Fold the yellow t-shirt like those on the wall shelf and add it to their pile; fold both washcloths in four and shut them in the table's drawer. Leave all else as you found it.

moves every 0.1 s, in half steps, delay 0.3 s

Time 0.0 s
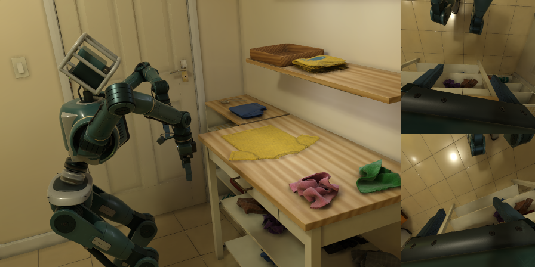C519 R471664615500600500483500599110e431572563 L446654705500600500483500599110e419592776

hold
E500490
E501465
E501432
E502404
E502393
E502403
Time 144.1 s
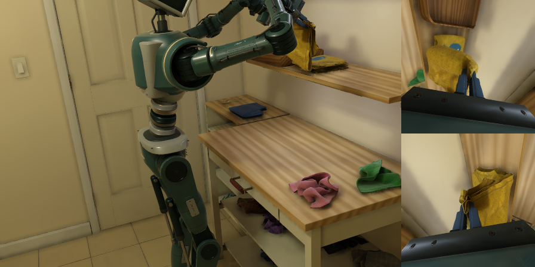C519 R601542673570556544446582481008e559540580 L590543701582556512554418519007e508543753

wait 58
R502500501 L502502501
R504502501 L504504501
R506508502 L506508502
R509512504499500497500 L509510504501500498500
R513514505 L512514507
R517516506501500496500 L516516508501500498500
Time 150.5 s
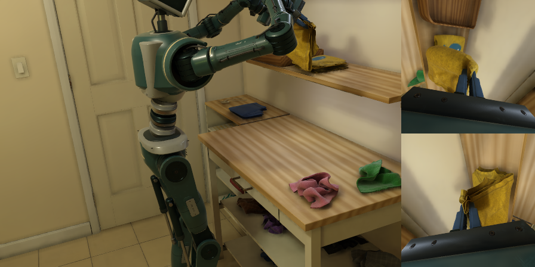C519 R602542674570556544446582481008e559541580 L590543701582556512554418519007e508543753

R521518508 L521518508499500497500
R523516507501500496500 L524516509500498496500
R524514509 L526512510
R527510508501500496500 L526508510501500496500
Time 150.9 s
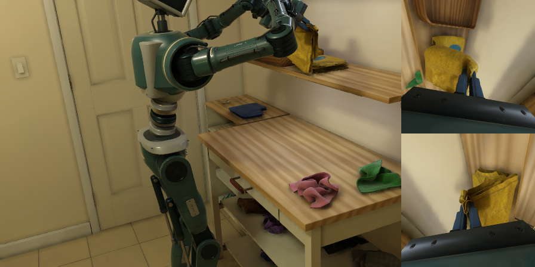C519 R605546675571555544448583481008e559542581 L593546702583555512553417519007e508545753

R528506511 L528506511
R530506511501500498500 L528506511501500498500
R530504511501500496500 L530504511501500496500
R531504509 L530504511
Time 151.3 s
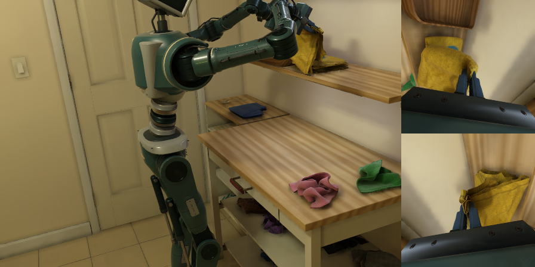C519 R610548677572553545450584481008e560545582 L599549704584553512550416519007e509548752

R530502511501500496500 L530502511
R530502511 L530502511501500496500
R530502511501500496500 L532502512
R533504510 L532502512501500496500e505496491
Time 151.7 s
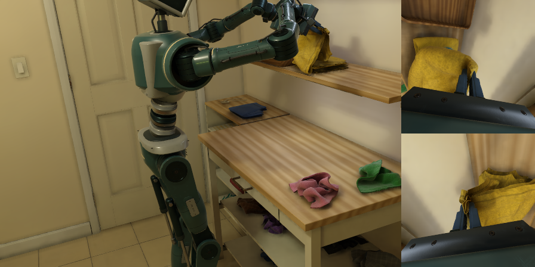C519 R617549679573552545451585482008e561546585 L606550707585552513549415518007e510549751

R532504512501500496500 L530502511
R530502511 L530500511501500496500
R528500511 L529502513
R530500511501500496500 L529502513
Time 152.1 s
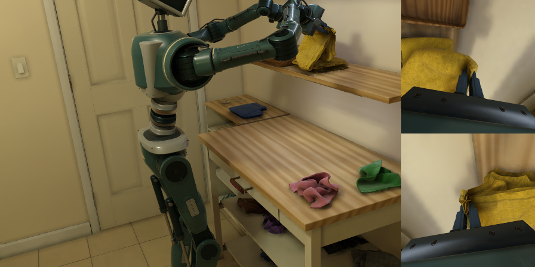C519 R624550682574550545452586482008e562547589 L613551709586550513547414518007e512549749

R530502511 L530500511501500498500
R531502509 L531500509501500496500
R531500509501500496500 L530500511
R530500511 L530500511501500496500
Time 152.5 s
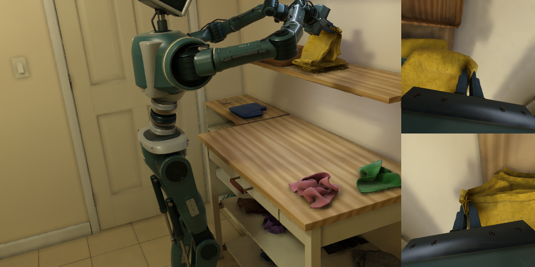C519 R631550684575548546454587483008e562547593 L619551712586549513546413517007e513549746

R530502511 L530500511
R528500511501500496500e499494519 L528500511501500496500
R527500508 L526500512
R522500508 L522498508
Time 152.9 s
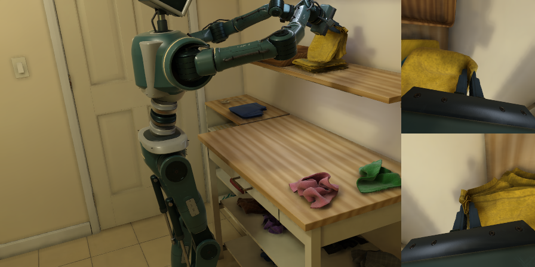C519 R638551687576547546455588484008e563548597 L626551714587547514544412516007e515549742

R517500506501500498500 L519498507501500498500
R513500505 L515498506
R509498504 L509500504
R506498502 L506500502
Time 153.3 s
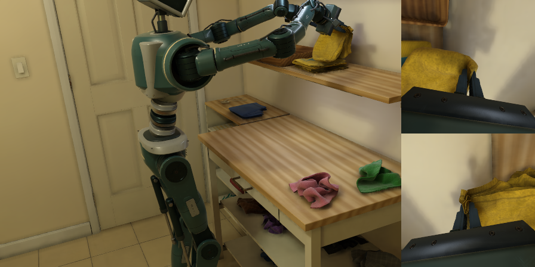C519 R643551689576545546457589484008e563547602 L632552716588546514544411516007e517549738

hold
R502500501
hold
hold
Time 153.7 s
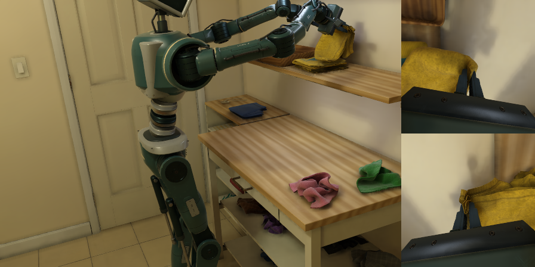C519 R645551689576545546457589484008e563547604 L634552717588545514543411516007e518549736

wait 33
R499500497 L498498499
R497500497 L496498499
R494500498501500498500 L494500498501500498500
R491500496 L492502499
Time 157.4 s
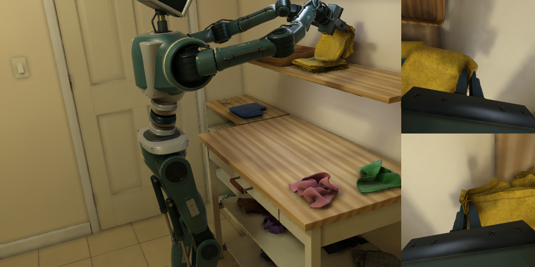C519 R645551690576545546457589484008e563547604 L634552717588545514543411516007e518549736

R489500496 L488502498
R487500495 L485502494
R483502494 L481502493501500498500
R479504492501500498500 L481502493
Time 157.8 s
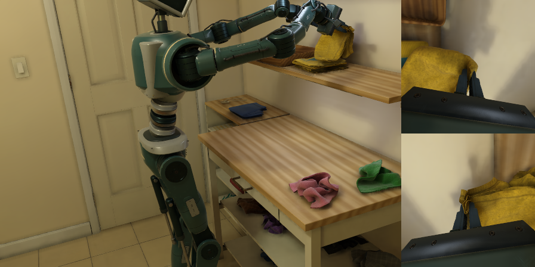C519 R644551689577544547458589484008e563548603 L632552717588545514543411515007e517549737

R478504492 L479504492
R479506492501500498500 L478506492499500497500e492498521
R479506492 L478506492e490500522
R479506492501500498500 L479504492501500498500
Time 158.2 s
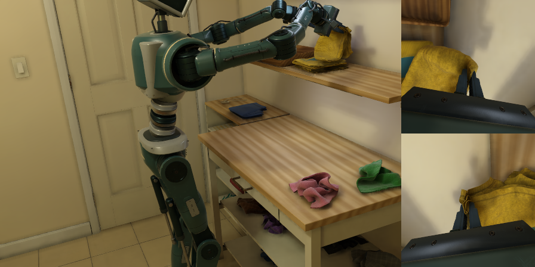C519 R640551688577544547458590485008e563548599 L629552715589544514542410515007e516550741

R479506492501500498500 L479508492
R479510492501500498500 L479510492501500498500
R479512492501500498500 L479512494
R479512492501500498500 L479514492501500498500
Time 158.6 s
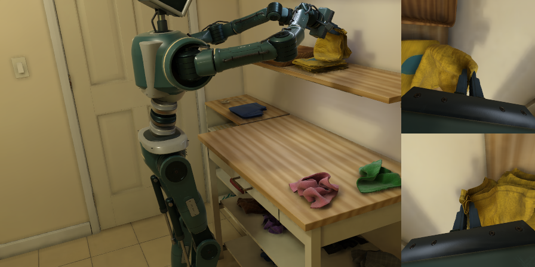C519 R635552686577543547459590485008e563549594 L624553714589542514540410515007e514551745

R479514492501500498500 L481514493
R481514493501500496500 L481514493501500498500
R483514494 L481516493501500496500
R483516494501500498500 L483516494
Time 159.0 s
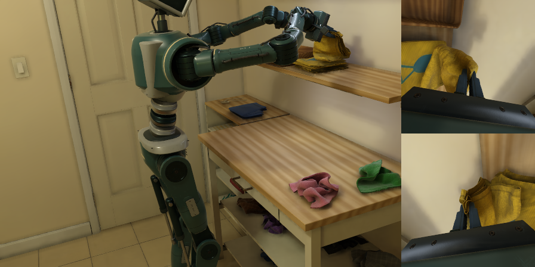C519 R631555684578542547460591485008e563551590 L619556712590541514539409515007e512553748

R483518494501500498500 L485516494501500498500
R485518494501500498500 L485518494501500498500
R485518494501500498500 L485522494
R485520494501500498500 L485520494501500498500
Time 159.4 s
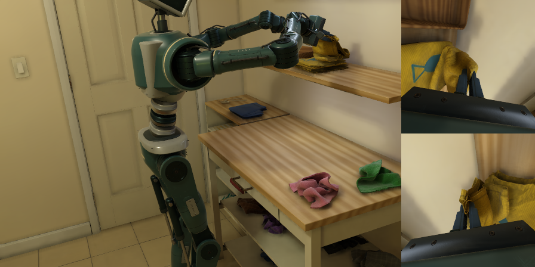C519 R626558683579540547462591486008e562554587 L615559710591539515537408514007e511556751

R487520495501500496500 L487520495
R487520495 L489520496501500498500
R489522496501500498500 L489522496501500496500
R489520496 L489522496
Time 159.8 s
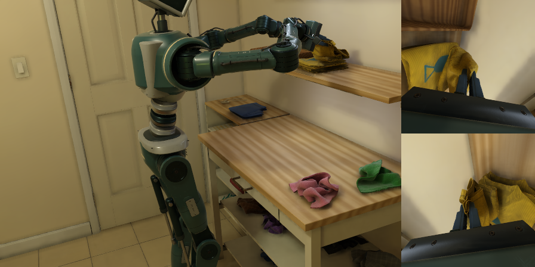C519 R623562681579539547463592487008e562556584 L612563709591538515536408514007e509559753

R489522496501500498500 L489524496
R491522496501500496500 L491522496501500498500
R493522497e497510490 L493522497
R493522497501498498500e497506490 L493524497501500498500
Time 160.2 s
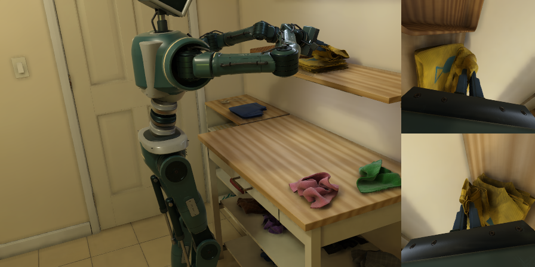C519 R620567680580537548465593487008e561559582 L609568708592536515534407513007e508562754

R493522497501500498500 L493522497e497510503
R493522497501500498500 L494520498501500498500e497504503
R494518498501500498500 L496518499
R496516499 L496518499501500498500
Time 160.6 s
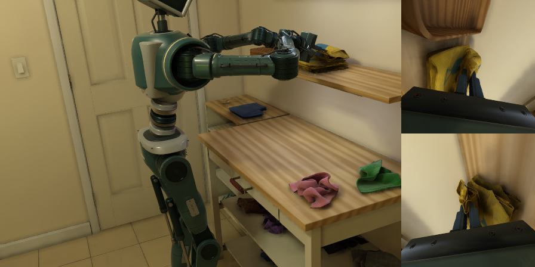C519 R619572680580535548466593488008e561561580 L607573707592535515533407513007e507565755

R498514499501500498500 L498512499
R498510499 L498510499
R498508499 L498508499
hold
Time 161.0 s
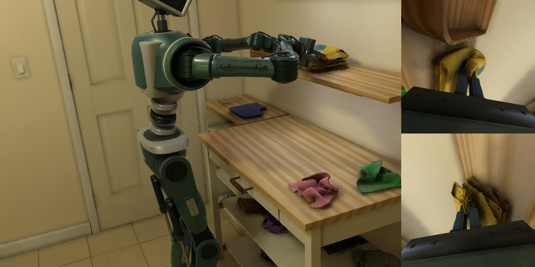C519 R617576679581534548467594488008e560564579 L606577707593534515532406512007e507567756

R500502500 L499502502
hold
hold
hold
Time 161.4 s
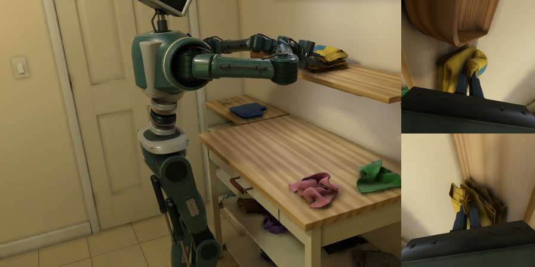C519 R617578679581534548468594488008e560565579 L606578707593533515532406512007e506568756

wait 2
L498500499
R498502499 L496502499
R494502498501500498500 L494502498501500498500
R493504497 L493504497
R493504497 L493504497
R493502497499500497500 L493502497503498499500
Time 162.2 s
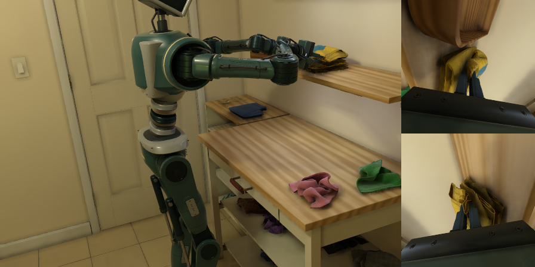C519 R617578679581534548468594488008e560565579 L605579707593533515532406512007e506568756

R493502497 L491502496
R493504497 L491504495
R494502498 L494502498
R494502498 L496502499
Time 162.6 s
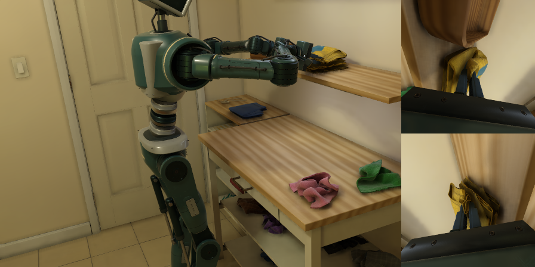C519 R615579678581532548469594488008e560566578 L604579706593532516531405511007e506569756

hold
hold
hold
hold
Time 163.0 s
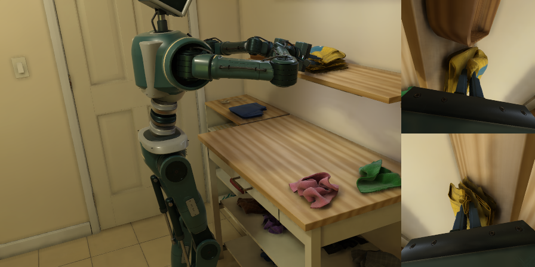C519 R614579678581532548469594488008e559566577 L603580706593532517530405511007e506569756

L498498499
R500498500501500498506 L498498499500502500503
hold
R498498499502500501506 L500498500500500500506
R498498499 L500496500
R500498500500500500504 L498496499500500500504
R500498500
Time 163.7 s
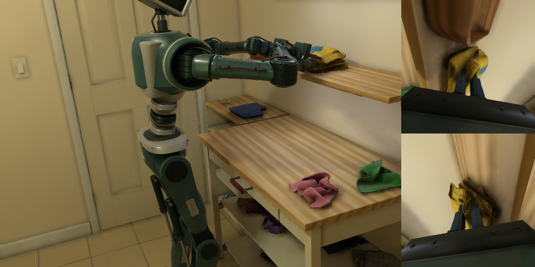C519 R614579678582532548470595488014e559566577 L602580705593532516531405511010e505569757

R498498499
hold
hold
hold
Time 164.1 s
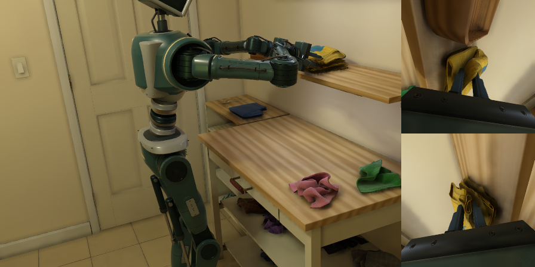C519 R613578678582532549470595489021e559566577 L602579705593532516531405511020e506569757

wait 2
L498500499
R496500499 L496500499
R494502498500500500503 L494502498500500500503
R493502497 L493502497
R489502496500500500504 L489502496
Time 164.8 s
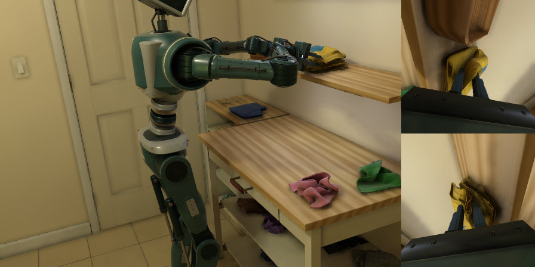C519 R613578678581532549470595489021e559566577 L602579705593532516531405511020e506569757

R485502494 L487502495499500497500
R483502494501502498500 L485502494499500497504
R482502496 L483500494
R483500494500500500504 L481500493
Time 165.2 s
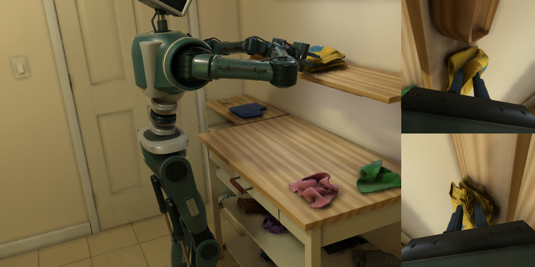C519 R611578677582531549470595489025e559566576 L600579705594532516530405511023e505569757

R481500493 L481502493501500498500
R479500492 L479500492
R478500490 L477498493
R477498487 L474496495500500500503
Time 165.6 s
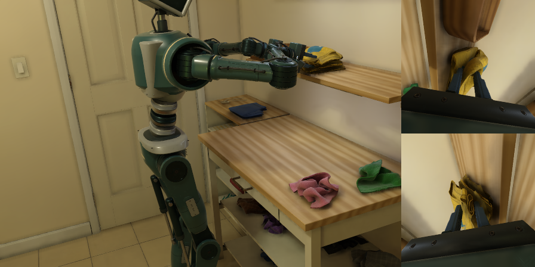C519 R608579676582531548471595489028e558567575 L596579703594531516529405511027e504570758

R476494485 L474496496
R475494482 L471494498
R477494481 L470494500e491494512
R480494480 L472496500e491492512
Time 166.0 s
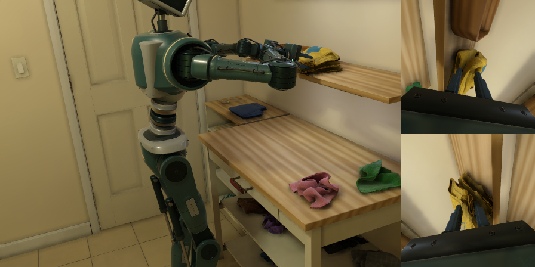C519 R603578673582531548471595489029e557567572 L591579702594530516529405511030e503571759

R482494480 L475496504499500502500
R484496481 L475496504
R487498478501500503500 L476498506499500502500
R489498477500500504500 L476500508499500504500
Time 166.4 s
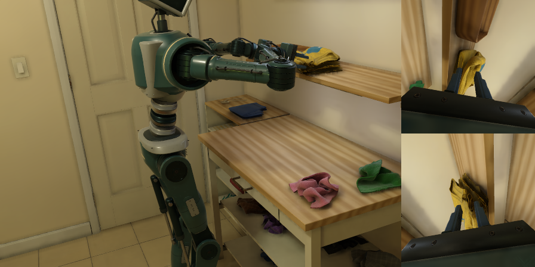C519 R598577669582531548471595489029e556566568 L585578702594530515529405511030e502570761

R490498475499500504500 L476498512
R492496471 L475498514501500503500
R492496469499500504500 L475498516500500504500
R495498468 L477498517499500504500
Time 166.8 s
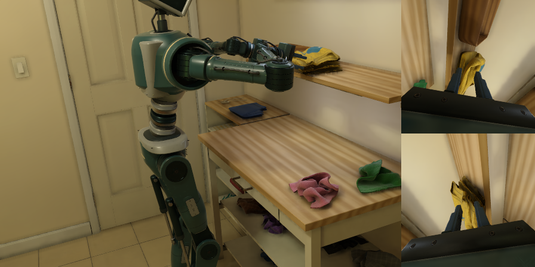C519 R595577664581532548469594489029e553566563 L579577703594532515531406512030e499570764

R496498466499500502500 L478498519
R498500465499500504500 L477500521499500504500
R497500467 L480500520
R500500472499500502500 L483500517499500502500
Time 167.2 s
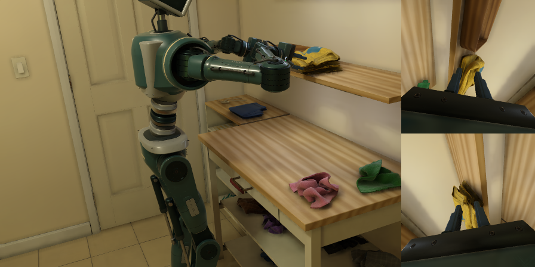C519 R593576657581534548467594488029e550564557 L574577707593534515533406512030e495569768

R500500477 L485500516
R501500481499500502500 L489498513
R500500487 L494500511499500502500
R503500493 L497500507
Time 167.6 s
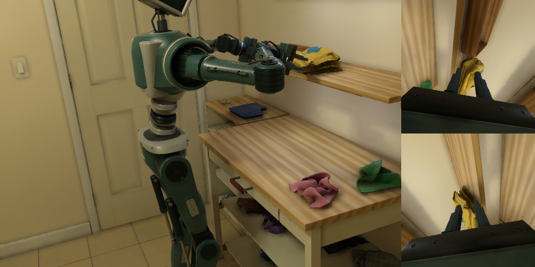C519 R593576650580536548465593488029e544563550 L570577711592536515534407513030e490569771

hold
R501500498
hold
hold
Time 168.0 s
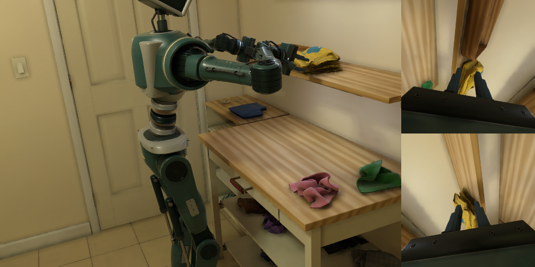C519 R593576648580537548465593488029e542562547 L568577713592537514535407513030e487569773

R499502504 L501502496
R497506507501500498495 L505506491501500498494
R494512515501500496500 L510512485501498496500
R492514521502500494491 L515514478502498494493
R492518527503500493500e519508522 L520516475503500493500
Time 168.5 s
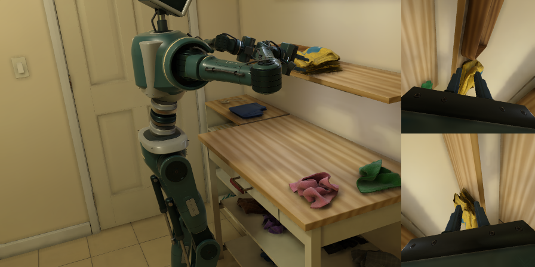C519 R593576648580537548465593488029e542562547 L568577713592537514535407513030e487569773

R492518527501500492494e521512525 L524518477503500493494e525508479
R489516528501500492500 L525516479503500493500e522508481
R490516526503500493497 L525514479503500493496
R491516524503500493500 L523518483503500493500
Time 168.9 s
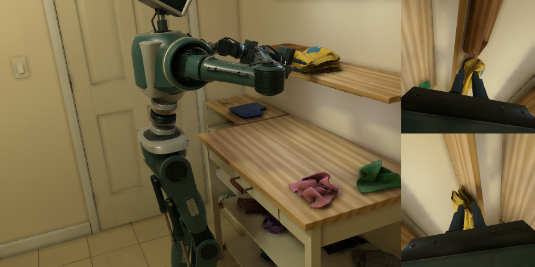C519 R592579652581533548469594489018e545565551 L571580709593533516531406512019e492572770

R493516525503500493500 L524516488503500493500
R496516528502498494500 L525514490502500494500
R500514528502500494500 L527514491502500494500
R505514527502500494500 L529512492502500494500
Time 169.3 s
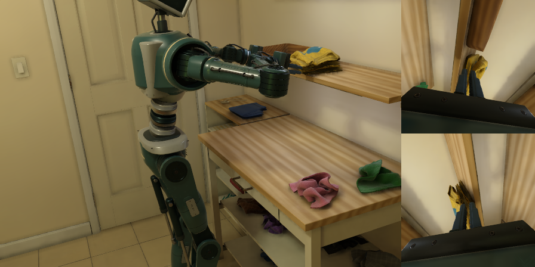C519 R590582658583527548474596490009e549569557 L577583704595527517526404510007e496574765

R508512529502500494491 L531512497502500494493
R511510528501500496500 L530512499501500496500
R514508526501500496500 L528510500501500496500
R510506519501500496500 L519506501
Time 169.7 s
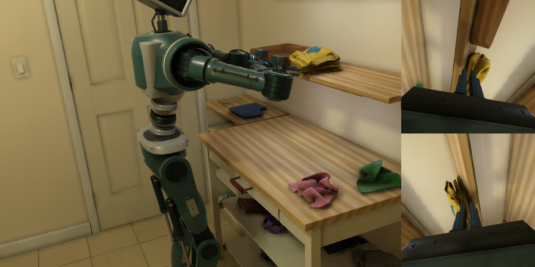C519 R590586664584522549479597492009e552573563 L583586702596522517521403508007e499577762

R505504510 L510504502501502498500
R502502505
L502500501
hold
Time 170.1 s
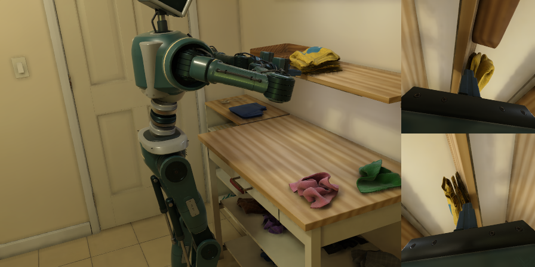C519 R592588670585519549482598493000e554576568 L589588702596520518519402507000e501578760

hold
hold
hold
R502500501
